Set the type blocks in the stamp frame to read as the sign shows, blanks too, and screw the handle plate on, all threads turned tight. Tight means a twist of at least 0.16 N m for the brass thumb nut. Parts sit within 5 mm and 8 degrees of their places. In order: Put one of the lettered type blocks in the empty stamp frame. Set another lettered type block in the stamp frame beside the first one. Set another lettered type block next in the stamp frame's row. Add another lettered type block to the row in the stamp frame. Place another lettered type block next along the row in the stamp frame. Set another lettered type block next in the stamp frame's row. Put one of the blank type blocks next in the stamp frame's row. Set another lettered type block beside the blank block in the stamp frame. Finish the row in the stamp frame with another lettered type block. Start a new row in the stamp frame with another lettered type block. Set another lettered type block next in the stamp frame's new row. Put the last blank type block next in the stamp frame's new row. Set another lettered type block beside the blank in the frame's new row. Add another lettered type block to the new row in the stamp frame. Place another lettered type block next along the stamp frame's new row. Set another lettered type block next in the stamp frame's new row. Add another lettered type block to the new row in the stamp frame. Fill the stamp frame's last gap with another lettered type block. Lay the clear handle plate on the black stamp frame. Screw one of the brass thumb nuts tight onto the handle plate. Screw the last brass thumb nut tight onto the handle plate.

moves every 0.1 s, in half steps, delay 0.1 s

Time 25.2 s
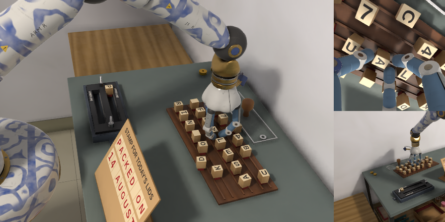C537 R538663446500600500534500406023t500467646i511506647m489506647e470560428

Rt500502500i498498500m502499500
Rt500504500i498498500m503499500
Rt500505500i498497500
Rt500506499m503498500
Rt500506498i498496499m502497499
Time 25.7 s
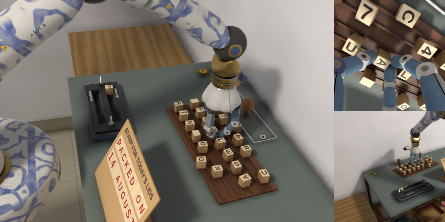C537 R538663446500600500534500406017t500471647i509506647m491506647e470560428

Ri497495498m501496498
Rt500504498i496494497m498497499
hold
hold
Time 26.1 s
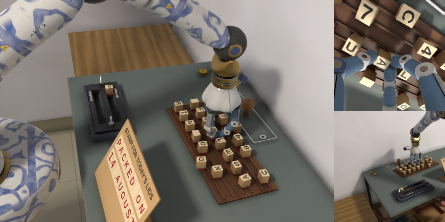C537 R538663446500600500534500406016t500471647i508505648m492505647e470560428

R500490500
R499476502
R495456502t500501499i499499499m502501499
R488440507500496500500t500502499i499498499
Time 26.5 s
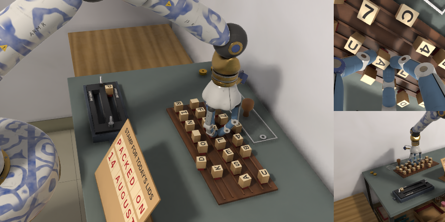C537 R538661446500600500534500406016t500471647i507505647m490504647e470558428

R461440525502482501500t500504499m503502499
R435452542504466502500t500506499i498496498m502500500
R423468549504454502500t500507499i498495498m500499500
R422482551503448504500i497494497
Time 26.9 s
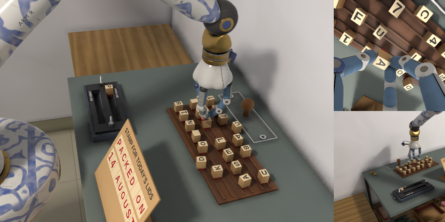C537 R530649452500600501547501412016t500471647i508505647m493506646e462549427

R421492552505448504500
R421498552505446504500
R422498551502446505500
R420500550502446505500
